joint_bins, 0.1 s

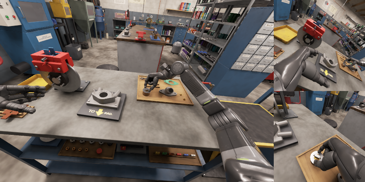R joints 65 58 -31 84 83 -73 14, 604 -353 59, -4 41 -91, 99 11 0, 14, tips 15 26 124, 15 67 125, 6 44 74, -10 40 66, -21 39 60. L joints 52 33 -5 114 76 -78 67, 532 134 184, -4 -93 -37, -100 1 9, 96, tips 15 12 123, 21 -106 124, 4 -106 125, -13 -107 122, -28 -104 102. Torso joints 150. Base. Head -26 28. Camera 186 -41 437, 68 -38 -62, -42 -90 9

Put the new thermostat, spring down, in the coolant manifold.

128 128 128 128 128 128 128 37 128 128 128 128 128 128 128 128 128 128 128 128 128 128 128 128 128 128 128 128 128 128 255 128 128 128 128 128 128 128 128 128 128 128 128 128 128 128 128 128 128 128 128 128
